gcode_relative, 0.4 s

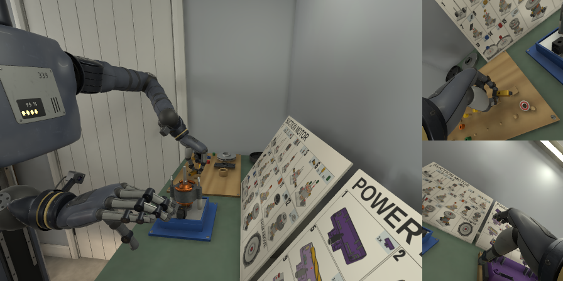R 413 -124 126, 76 11 -64, 65 -3 76, 96, tips 15 -12 123, 21 106 124, 4 106 125, -13 107 122, -28 104 102. L 415 300 44, 0 -1 -100, -100 1 0, 1, tips 11 -34 123, 22 -57 126, 7 -44 67, -10 -40 59, -21 -40 53. Base. Camera 561 -421 372, -12 95 -28, 99 12 -1

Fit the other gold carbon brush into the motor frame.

T2 G91 G1 X9.4 Y-78.8 Z5.5 A-1.9 B-0.2 C-0.6 S0.0
T2 M100 (thumb) 1.5 -0.2 0.0
T2 M100 (middle) 0.0 -0.1 -2.8
T2 M100 (ring) 0.1 -0.9 -1.3
T2 M100 (little) -0.3 -1.2 -1.8
